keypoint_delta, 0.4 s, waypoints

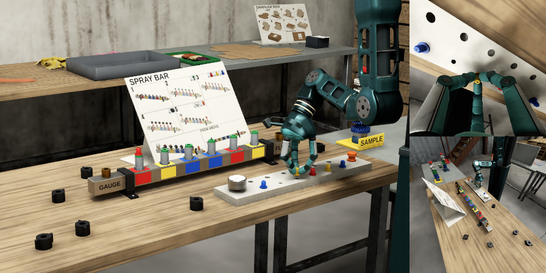R 256 594 1705, 0 100 0, 83 0 56, 8, tips 0 -13 151, 10 6 152, -11 6 152. Base. Camera 647, 0 28 96, 100 0 0

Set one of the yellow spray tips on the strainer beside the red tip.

R440451502508500505494500495t500507497i490494494m509494495 B500500500
